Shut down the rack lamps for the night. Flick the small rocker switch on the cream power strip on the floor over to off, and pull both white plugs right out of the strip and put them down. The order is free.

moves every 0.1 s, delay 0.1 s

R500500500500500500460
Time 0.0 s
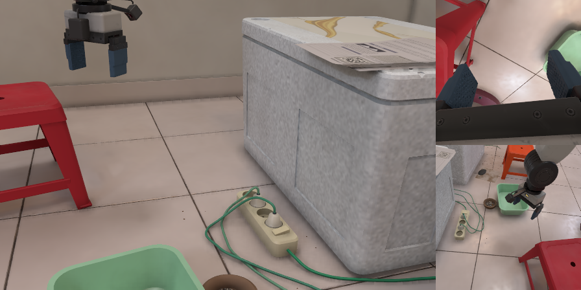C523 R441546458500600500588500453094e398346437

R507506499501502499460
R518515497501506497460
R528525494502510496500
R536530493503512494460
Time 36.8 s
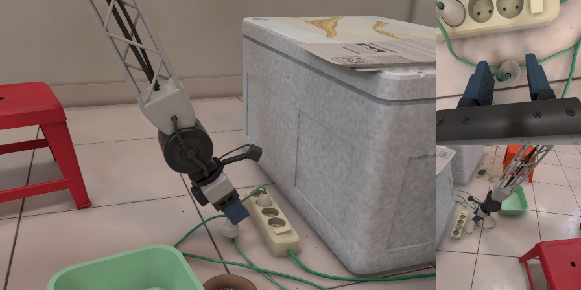C523 R511612441552584514527500404044e413433414

R510485533497497508500e489501515
R509493529498497507500e488510512
R504499517e494508507
hold
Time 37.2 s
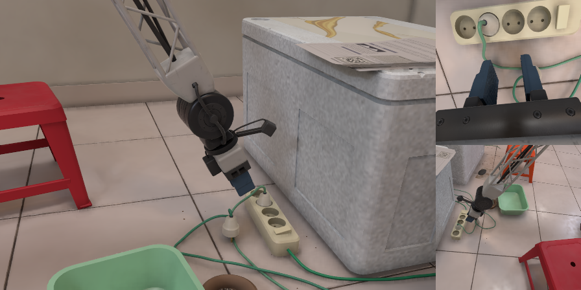C523 R515605454541590513531500405033e410431420

hold
hold
R505500503501500495500
R511500506503500489500
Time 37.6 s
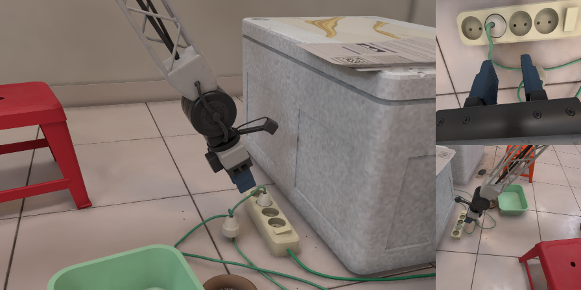C523 R516605455541590514531500405033e409432421

R515500509505500485500
R518499511506500482500
R521500513506500481500
R524501514505501482500
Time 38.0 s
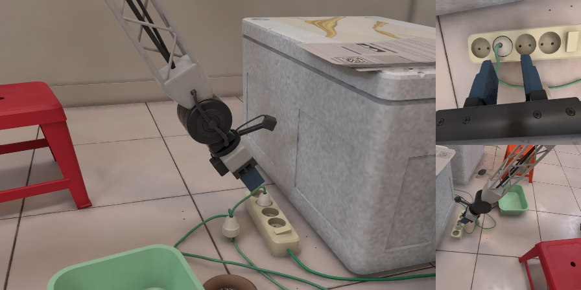C523 R523605460560577520531500405033e407440421

R526508515504503485500
R524516514504504488500e483554501
R514523508503502492500e485551499
R505525502
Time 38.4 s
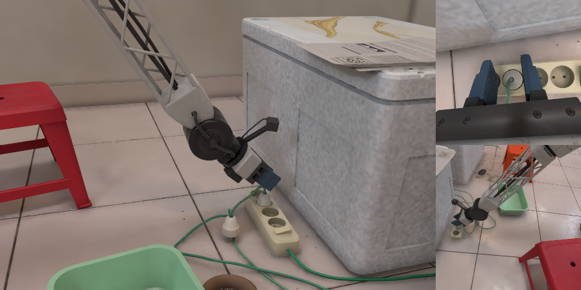C523 R533610466575563522528500404033e402460422

R501521500500500499500
R499516499
R500508500
R500503500
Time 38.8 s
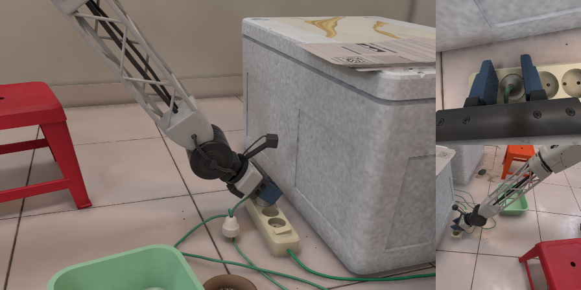C523 R533618466576562522528500404033e400468421

hold
R500501499500500500467
hold
hold
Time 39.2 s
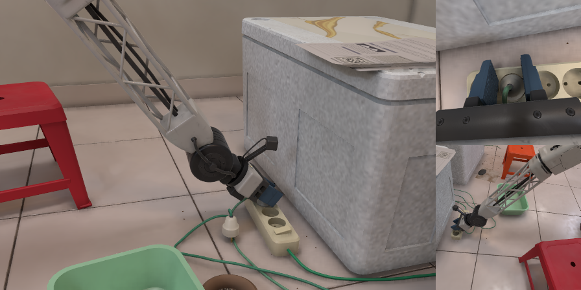C523 R533618466576561522528500404033e400468421

hold
hold
R499501500
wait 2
R498498502495500499500
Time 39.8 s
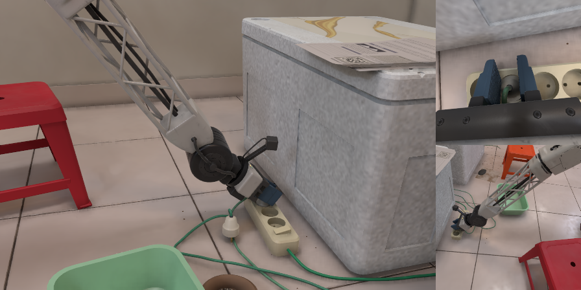C523 R533618466576561522528500404025e400468421

R497495505491500498500
R497495508487500497500
R496498508487501496500
R497499502496501499500
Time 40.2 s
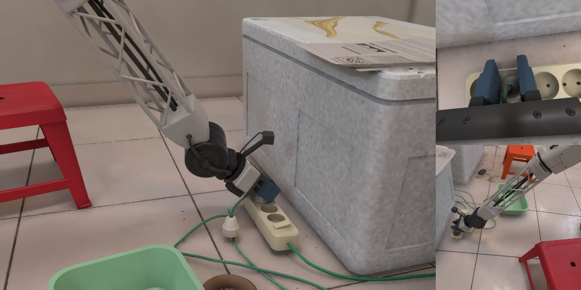C523 R533617468578561516528488405025e402465425

R499499495506501502500
R502497492511500503500e490507483
R501499492513500504500e486512481
R501499492513500504500e492507483
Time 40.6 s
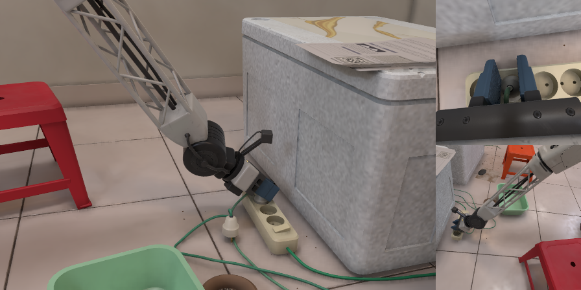C523 R532617467577561518528493404025e400465423

R501500492514500504500e500502486
R501500491513500504500e505499487
R500500497504500501500
R498499504494500498500e496500505
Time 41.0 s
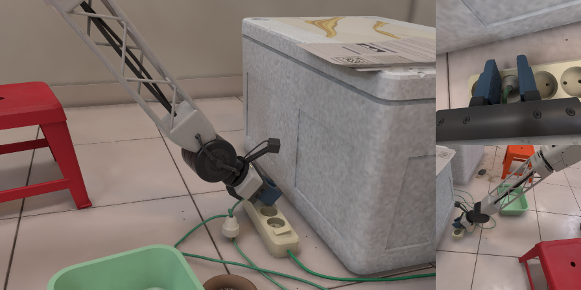C523 R533616463574561529527513405024e399467417

R498499508488500497500e501494513
R499498509486500496500e509487518
R498498508486500496500e514484520
R497499507485500496500e512487520
